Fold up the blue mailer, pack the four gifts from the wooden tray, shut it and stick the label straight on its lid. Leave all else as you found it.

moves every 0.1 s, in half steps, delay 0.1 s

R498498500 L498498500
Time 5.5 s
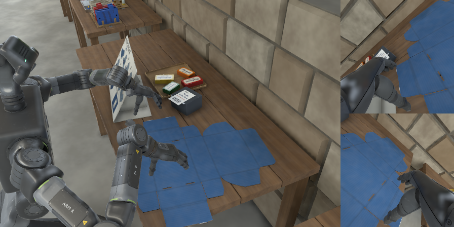C538 R484706437500600500592500538096t515488623i521606624m504606625r487607622l472604602e451681353 L460714533500600500408500461096t515512623i521394624m504394625r487393622l472396602e383694573

R498490500 L498490500e501502494
R496476499500500498500e497498508 L498476500500500498500e500502486
R496456499e494494511 L496458499e499494478
R496446499e494488515 L496446499e499486474
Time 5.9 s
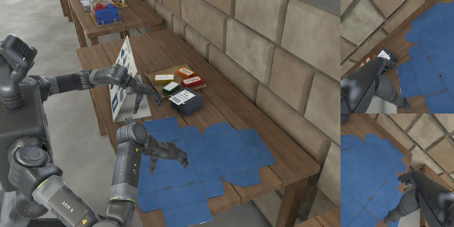C538 R484703437500600500592500539096t515488623i521606624m504606625r487607622l472604602e451681353 L461711533501600500408500461096t515512623i521394624m504394625r487393622l472396602e383694572

R498442500e494478515 L498442500e501478474
R498454502e494476511 L498454502e499476478
R498458502e492476511 L500458502e497476479
R500462502e492476511 L498462502e497478477
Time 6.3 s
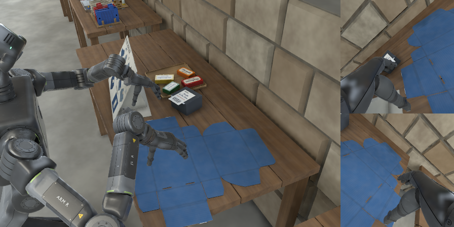C538 R484693437501600500592499539096t515488623i521606624m504606625r487607622l472604602e450677356 L460700533500600500408500461096t515512623i521394624m504394625r487393622l472396602e383690567

R500468500e489480509 L498468500500500500500e495484475
R498484500500500502500e489492507 L498486500e495498477
Re495504505 Le498506484
R498500502
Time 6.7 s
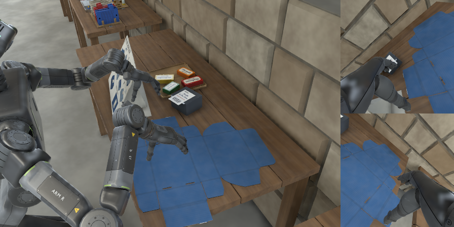C538 R484688437500600500592500538096t515488623i521606624m504606625r487607622l472604602e448673357 L460695533500600500408500461096t515512623i521394624m504394625r487393622l472396602e382687562

hold
L498496500500500500500
hold
B502500497
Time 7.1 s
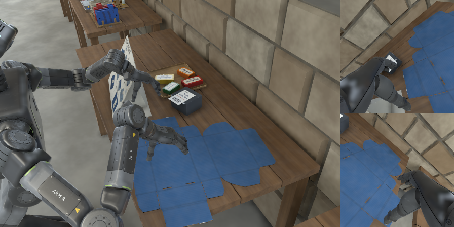C538 R485688437499600500592500538096t515488623i521606624m504606625r487607622l472604602e448674358 L461695533500600500408500461096t515512623i521394624m504394625r487393622l472396602e382688562

B510500484
B522500466
B532499451
B536499447
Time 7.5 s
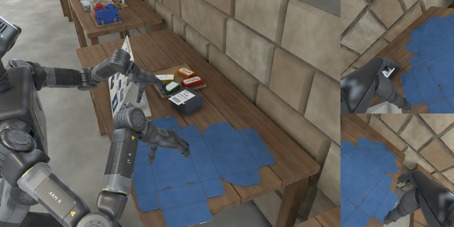C538 R487687431500600500595500532096t515488623i521606624m504606625r487607622l472604602e447674356 L470695528501600500405501468096t515512623i521394624m504394625r487393622l472396602e391688562

B532499453
B521499469
hold
hold
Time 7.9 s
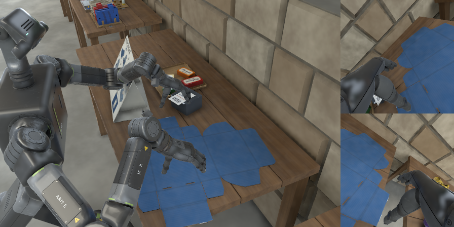C538 R498689420499600500598501520096t515488623i521606624m504606625r487607622l472604602e446674348 L493696518499600500402499479096t515512623i521394624m504394625r487393622l472396602e418688561

hold
hold
hold
hold
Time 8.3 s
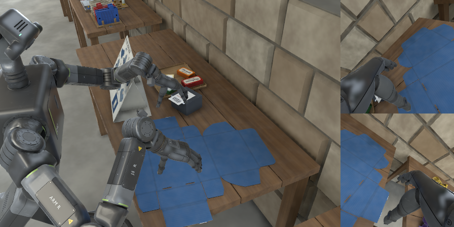C538 R495688419500600500598500521096t515488623i521606624m504606625r487607622l472604602e445674348 L489695518500600500402500479096t515512623i521394624m504394625r487393622l472396602e418688561

hold
hold
hold
L488486517502500502500t500497501i500503501m500504500r500504500l500503502
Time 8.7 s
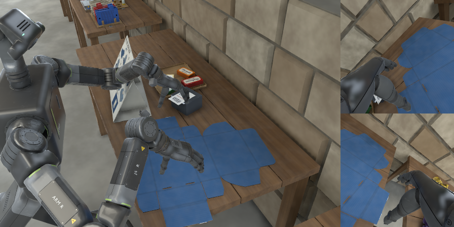C538 R496688420500600500598500521096t515488623i521606624m504606625r487607622l472604602e446674348 L490695518500600500402500479096t515512623i521394624m504394625r487393622l472396602e418688561

L479472534503502506500t500491501i500509501m500509500r500510500l500507504
L469454554507504509500t500488501i500511501m500512500r500512500l500509504e489458541
L459442569509504511500t500488500i500512500m500512500r500512500l501509504e479426566
R498498502 L451434582510504513500t500489500i500511500m500512500r500512500l501508503e467398580
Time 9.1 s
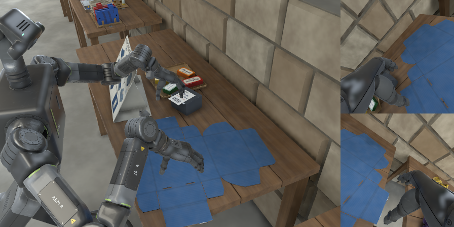C538 R497688419499600500598500521096t515488623i521606624m504606625r487607622l472604602e446674348 L486689526495600504402496481082t515501625i521405626m504404625r488404622l472404606e417684565

L446428588512504516500t500488500i500511500m500512500r500512500l500509502e453380585
L444428589512504518500t500488500i500511500m500512500r500511500l500509501e444382571
L444430591510504517500t500490500i500504500m500502500r500504500e438400556
L443440593510506517500t499500500m500501500r500501500l500502500e432422546
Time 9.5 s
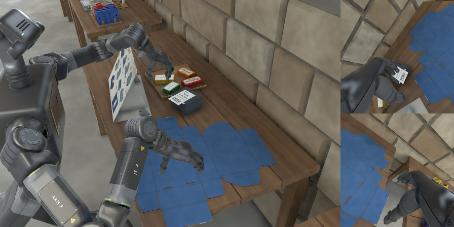C538 R496688420500600500598500521096t515488623i521606624m504606625r487607622l472604602e446674348 L475675544484598512402487483053t515487624i521419626m504419625r488419622l473416609e408661581

L441450599512506518500t500501500i500501500m500501500r500502500l500503500e433444536
L436466603514506518500t501487498i500509499m500506499e434466528
L436482603514506518500t500499500i500502500m500502500e432484523
L436498605512504518500t500493500i500504500m500503500
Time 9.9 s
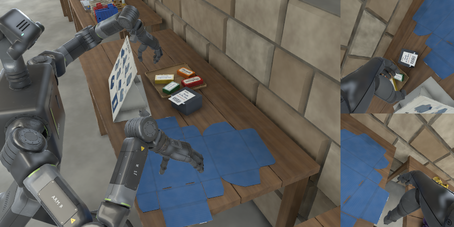C538 R496688420500600500598500521096t515488623i521606624m504606625r487607622l472604602e446674348 L462666565473594521404476485042t516480624i521424625m504422625r488421622l473419609e394649589

L436510605512504518500t499506500i500497500m500499500
L439514597512504516500
L446514586512506514500t500504500i500498500m500499500
L457512567509504511500
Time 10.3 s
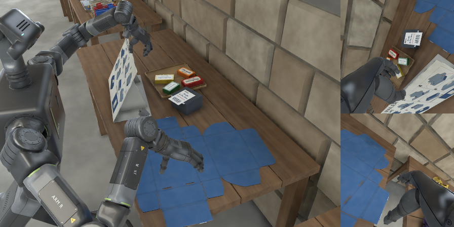C538 R496688420500600500598500521096t515488623i521606624m504606625r487607622l472604602e446674348 L449668587463588530407466486047t515484624i521422625m504421625r488421622l473419609e379648593

L470508546507502509500
L485502522
L495500505
hold
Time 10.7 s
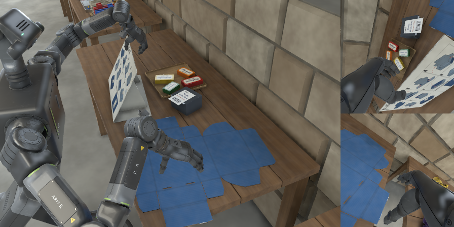C538 R496688420500600500598500521096t515488623i521606624m504606625r487607622l472604602e446674348 L444670596459585534409462486048t515484624i521422625m504421625r488421622l473419609e372648594

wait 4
L501496496
hold
hold
hold
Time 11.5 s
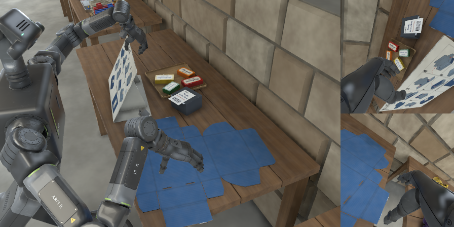C538 R496688420500600500598500521096t515488623i521606624m504606625r487607622l472604602e446674348 L444670595460585534409462486048t515484624i521422625m504421625r488421622l473419609e372648594

L497514508t500497500i500503500m500502500r500503500l500504500
L494530515t500495500i500505500m500505500r500505500l500506500
L489540519500502502500t500495500i500505500r500505500l500506500
L484538516t500496500i500505500m500505500r500505500l500506500
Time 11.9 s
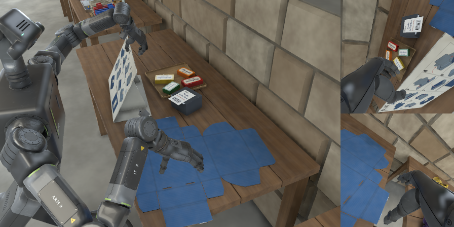C538 R496688420500600500598500521096t515488623i521606624m504606625r487607622l472604602e446674348 L444673597459585534409462486043t515482624i521424625m504423625r488424622l473423609e370648594

L480536514t500496500i500505500m500505500r500505500l500506500
L478532513i500505500r500505500l500505500
L478528511t500496500i500505500m500505500r500505500l500505500
L481526510t500496500i500505500m500504500r500505500l500505500
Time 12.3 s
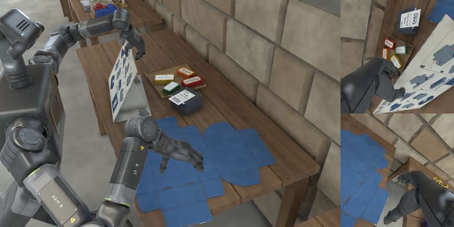C538 R496688420500600500598500521096t515488623i521606624m504606625r487607622l472604602e446674348 L440681600459585534409461487032t515477624i521431625m504430625r488430622l472430609e364648594

L487514504t500496500i500505500m500505500r500505500l500505500
L496504499t500496500i500505500m500505500r500505500l500505500
Lt500496500i500505500m500505500r500505500l500505500
Lt500496500i500505500m500505500r500505500l500505500
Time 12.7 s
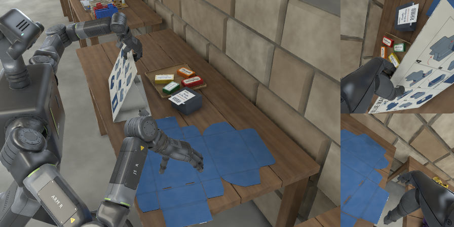C538 R496688420500600500598500521096t515488623i521606624m504606625r487607622l472604602e446674348 L437685602459585534409461487022t515473624i521437625m504435625r488436622l472436609e360647593

Lt500495500i500505500m500505500r500505500l500505500
Lt500495500i500506500m500505500r500505500l500505500
Lt500495500i500506500m500505500r500505500l500505500
Lt500495500i500506500m500505500r500505500l500505500
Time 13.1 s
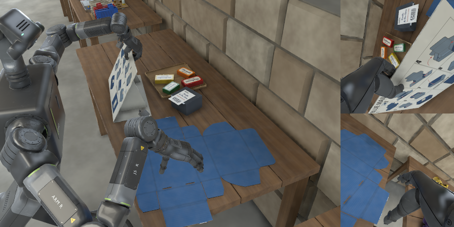C538 R496688420500600500598500521096t515488623i521606624m504606625r487607622l472604602e446674348 L437685602459585534409461487010t515467624i521443626m504442625r488443622l472443609e360647593

Lt500495500m500505500r500505500
Lt500495500m500505500
Lt500498499i500503499m500500499r500504500
Lt500494498i500505498m500500499r500502499l501501500
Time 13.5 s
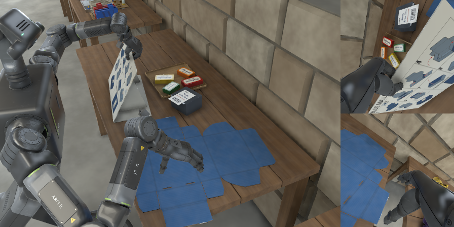C538 R496688420500600500598500521096t515488623i521606624m504606625r487607622l472604602e446674348 L438685602459585534409461487001t515463625i521448626m504448626r487448622l472447609e360647593

Lt501489496i499507498m500501499r500503499
Lt501487495m500502499
Li499507497
L497496506t501488496i500508497m500502499r501503498
L492494517
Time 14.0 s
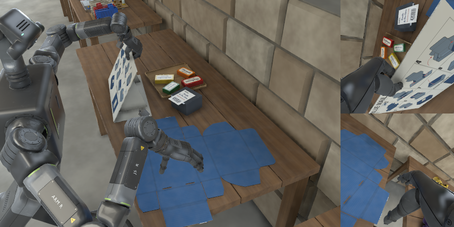C538 R496688420500600500598500521096t515488623i521606624m504606625r487607622l472604602e446674348 L438685602459585534409461487000t515462624i521449626m504448624r487449622l472447609e360647593

L486494528
L481496538r500502499
L478496548
L474496557
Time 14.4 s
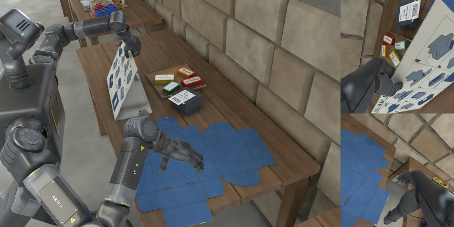C538 R496688420500600500598500521096t515488623i521606624m504606625r487607622l472604602e446674348 L435684607459585534409461487000t516462624i522449626m504448624r487449622l472448609e357646593

L471496565
L471496567
L471496567
L471496567
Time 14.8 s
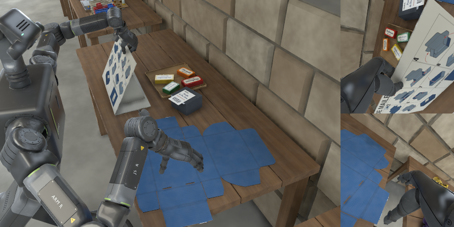C538 R496688420500600500598500521096t515488623i521606624m504606625r487607622l472604602e446674348 L430684620459585534409461487000t516462624i522448626m504448624r487450621l473448609e352645592

L471496567
L471496567
L469496567
L471496567t499489496i498510496l500501500
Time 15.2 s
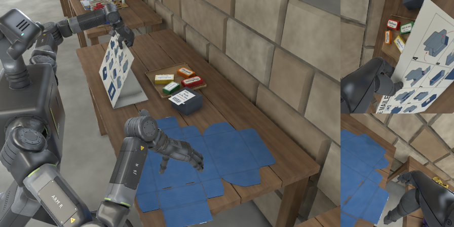C538 R496688420500600500598500521096t515488623i521606624m504606625r487607622l472604602e446674348 L424684635459585534409461487000t517462624i522448626m504448624r487450621l473448609e350644592

L471496565
L471496565
L471496567502500500500
L471496567
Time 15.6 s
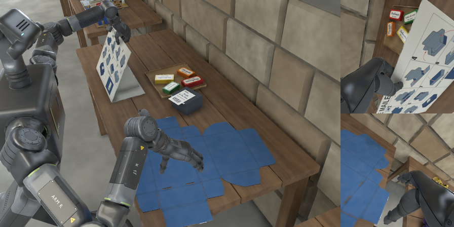C538 R496688420500600500598500521096t515488623i521606624m504606625r487607622l472604602e446674348 L418684649459585534409461487000t516462624i521448626m504448624r487450621l472449609e351644592

L471496565
L472496563
L474496559
L480498548
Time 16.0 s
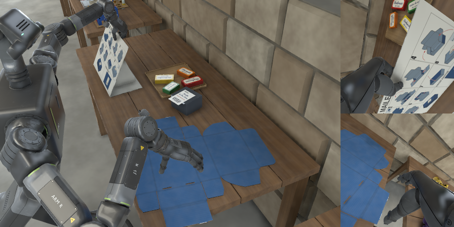C538 R496688420500600500598500521096t515488623i521606624m504606625r487607622l472604602e446674348 L412684663459585534409461486000t516462624i521448626m504448624r487450621l472449609e356646593

L485498538t498490497l500501500
L488498529
L491498519
L495498507
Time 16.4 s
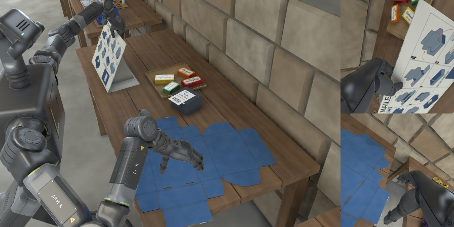C538 R496688420500600500598500521096t515488623i521606624m504606625r487607622l472604602e446674348 L408684672459585534409461486000t516462624i521448626m504449624r487450621l472449609e364647594

hold
hold
Lt499492498i500507498m500501500
Lt500497499i500503499
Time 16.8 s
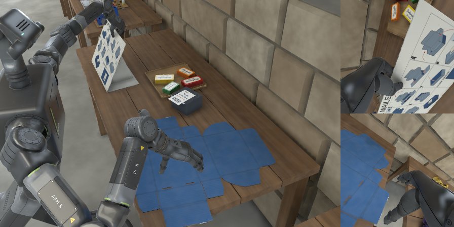C538 R496688420500600500598500521096t515488623i521606624m504606625r487607622l472604602e446674348 L408685674459585534409461486000t516462624i521448626m504448624r487450621l472450609e365648594

Lt500501500i500499500m500499500r500499500l500499500
Lt500501500i499498501m500498500r500498500l500498500
Lt500501499i500497500m500497500r500497500l500497500
Li500494501m500497500r500497500l500497500
